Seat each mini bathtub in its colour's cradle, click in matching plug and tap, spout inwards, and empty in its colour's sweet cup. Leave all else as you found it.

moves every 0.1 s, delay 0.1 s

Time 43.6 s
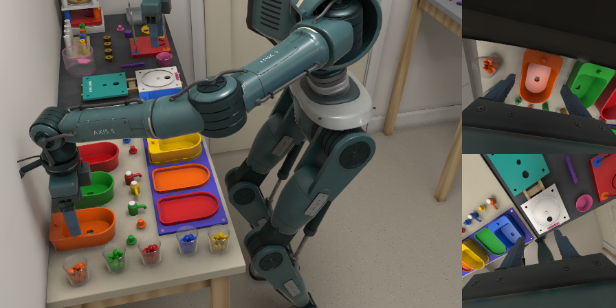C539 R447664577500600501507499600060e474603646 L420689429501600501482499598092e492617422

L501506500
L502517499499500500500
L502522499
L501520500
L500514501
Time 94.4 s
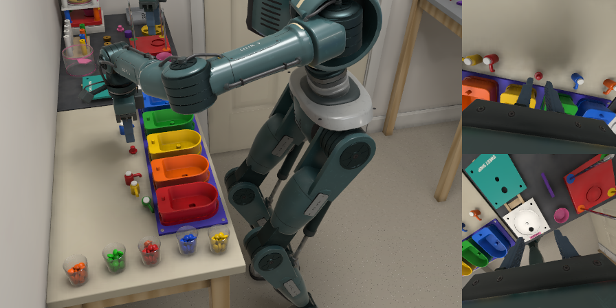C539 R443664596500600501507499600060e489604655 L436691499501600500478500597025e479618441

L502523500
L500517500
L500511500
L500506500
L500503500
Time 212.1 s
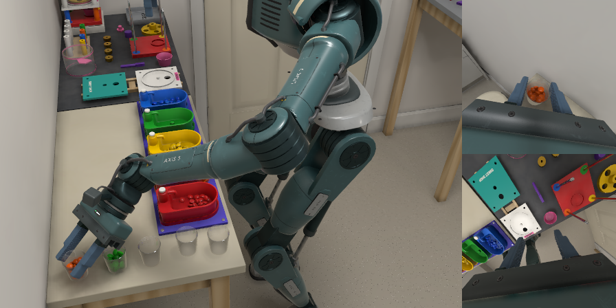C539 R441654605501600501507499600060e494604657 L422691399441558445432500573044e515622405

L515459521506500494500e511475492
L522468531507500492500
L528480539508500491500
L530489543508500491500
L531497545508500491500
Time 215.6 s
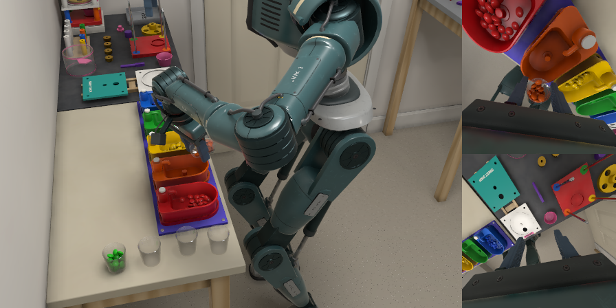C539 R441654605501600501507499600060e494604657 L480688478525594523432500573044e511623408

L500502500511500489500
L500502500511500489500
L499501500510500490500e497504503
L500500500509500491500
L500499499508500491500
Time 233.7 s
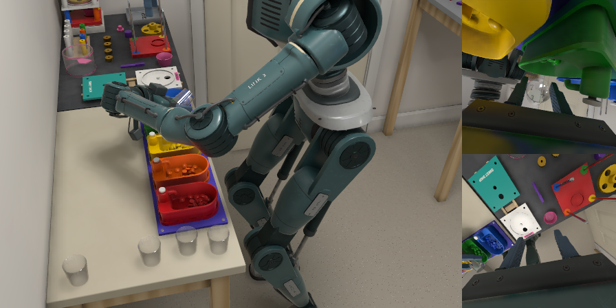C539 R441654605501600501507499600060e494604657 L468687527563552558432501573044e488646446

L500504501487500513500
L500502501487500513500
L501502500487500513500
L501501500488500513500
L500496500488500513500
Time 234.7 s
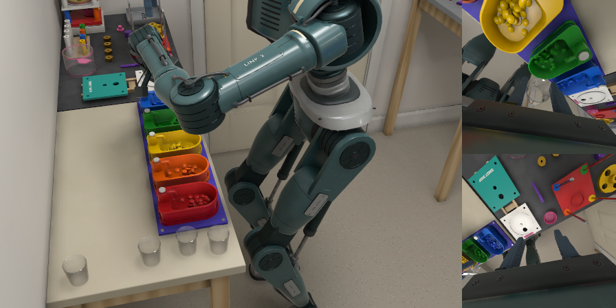C539 R441654605501600501507499600060e494604657 L466679520525592528425500566044e483627438

L489490459489489508500e511478476
L489495457488488508500
L490498457488488507500
L490500456487488506500
L490500455487489506500
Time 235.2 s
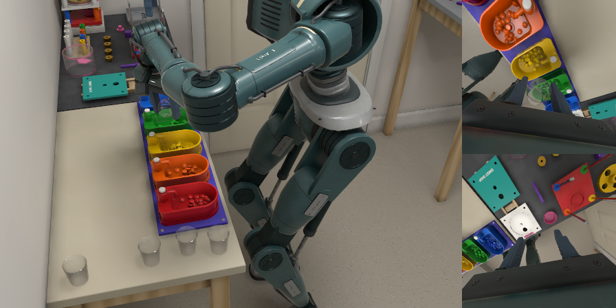C539 R441654605501600501507499600060e494604657 L460675497506599511412500548044e489616425

L490500456487489505500
L490500455486488505500
L490499454486488505500e510489489
L491499455486489504500e507489493
L491499455486489503500
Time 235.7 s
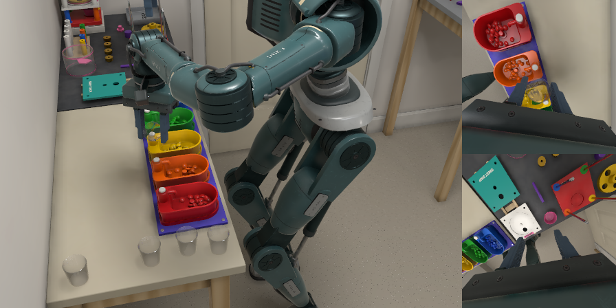C539 R441654605501600501507499600060e494605657 L454675471496599484403501525044e496610417

L492499454486488502500
L493499454486488502500
L492498455486488501500
L493498456485488500500e501496499
L493498455485488500500e499493500
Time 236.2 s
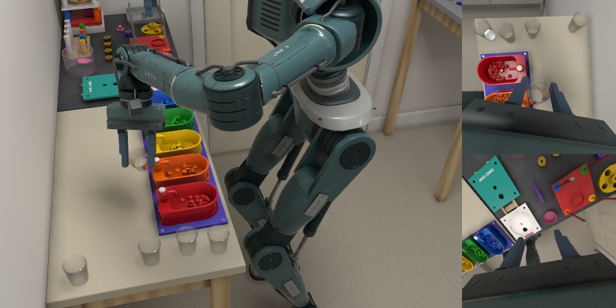C539 R441654605501600501507499600060e494604657 L449674448499592460400501505044e498608415

L493498456486489500500
L494499456486489499500
L494500457485489498500
L494503458485488498500
L495506459486488497500
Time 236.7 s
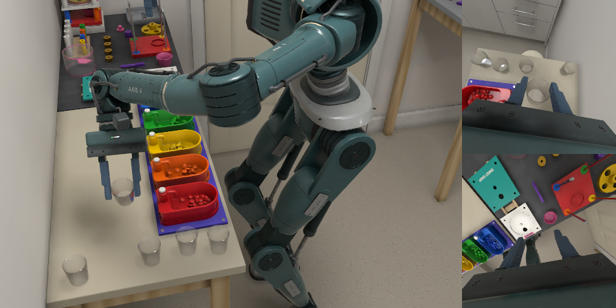C539 R441654605501600501507499600060e494604657 L445674422513576436402501481044e496608417

L496513462486489496500
L496520466487489496500e484515517
L498532474488490496500e482522522
L499538483491493497500
L500535492495496499500
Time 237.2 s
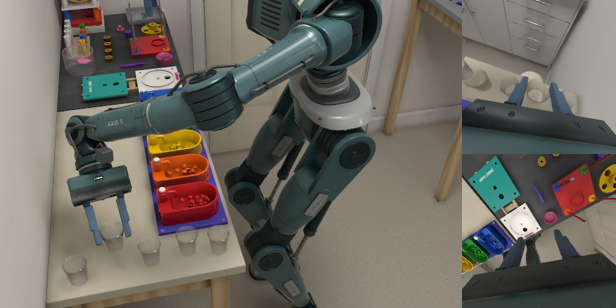C539 R441654605501600501507499600060e494604657 L443687405532558425408501462044e488618426

L500526498
L499516501
L499509501
L500505501
hold
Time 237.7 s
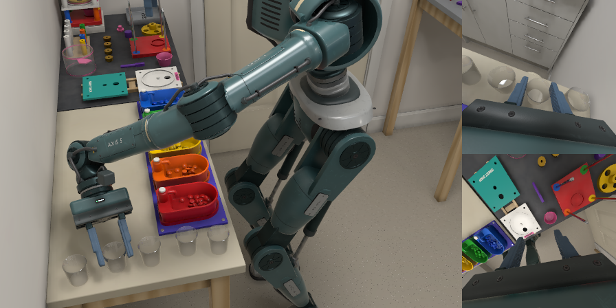C539 R441654605501600501507499600060e494604657 L443696405532557425408501461044e487624430

L500500500
hold
hold
L500500500500500500511
hold
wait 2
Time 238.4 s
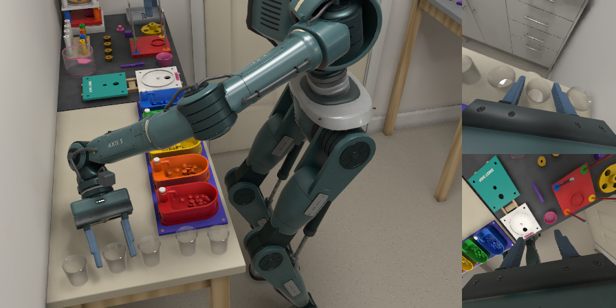C539 R441654605501600501507499600060e494604657 L443696405532557425408500461055e487624430

L500499500
L500489500
L500475500
L501471501505500502500
L503472503512500505525e515473476
L505476504516500507500
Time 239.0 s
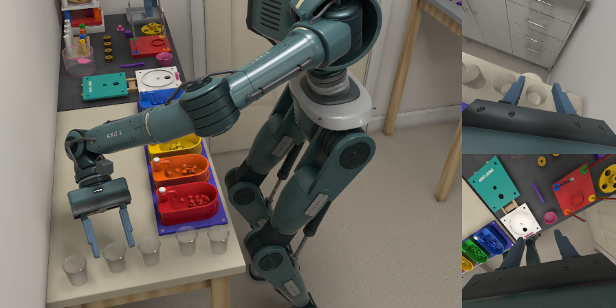C539 R441654605501600501507499600060e494604657 L444686405531562428408501461055e491616423

L506477505517500507500
L506479505517500507500
L504479505517500507500
L503482504514500506500
L503487503510499504500
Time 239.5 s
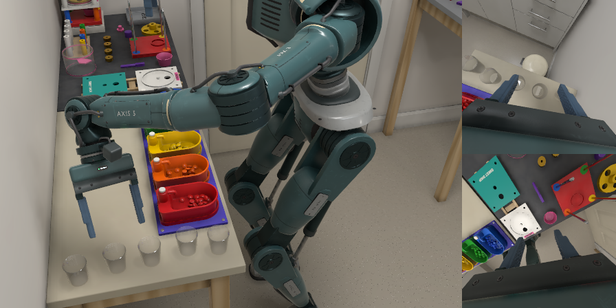C539 R441654605501600501507499600060e494604657 L446674408521585451408501461080e504607410

L502494502506499502500
L500498501502500501500
hold
L500500500
hold
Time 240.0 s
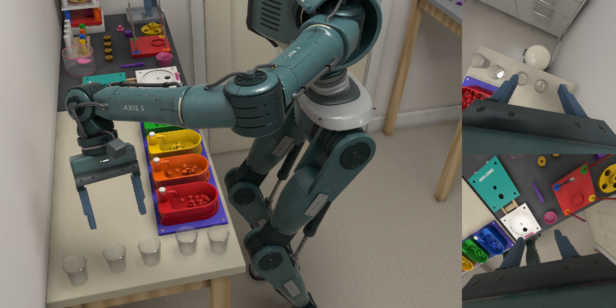C539 R441654605501600501507499600060e494604657 L447671409519589458408501461080e506607409

hold
hold
hold
hold
hold
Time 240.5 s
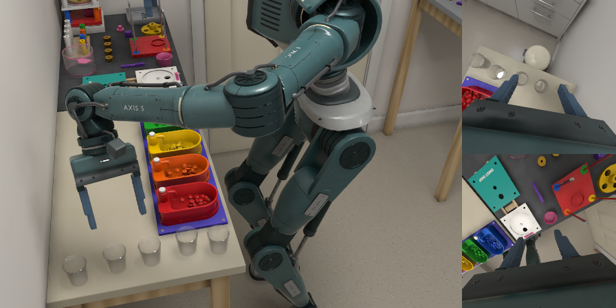C539 R441654605501600501507499600060e494604657 L447671409519589458408501461080e506607409

hold
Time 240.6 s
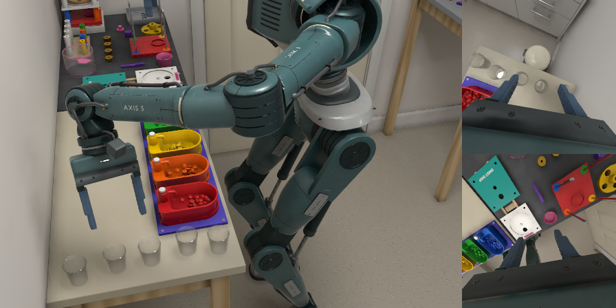C539 R441654605501600501507499600060e494604657 L447671409519589458408501461080e506607409

hold
hold
hold
hold
hold
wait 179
done
